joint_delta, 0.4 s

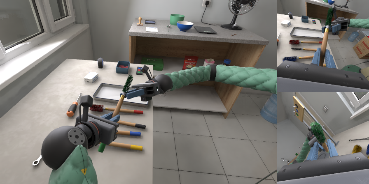R joints 53 54 -55 118 44 -4 57, 797 -118 235, 59 79 15, 74 -47 -48, 30. L joints 70 33 -62 91 -57 63 -54, 820 -36 199, -17 -89 -42, -98 19 0, 17. Torso joints 493. Camera 680 308 577, 14 -79 -59, -98 -20 4

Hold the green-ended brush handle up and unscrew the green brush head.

R426439623560354237737500 L500500500500501501500483
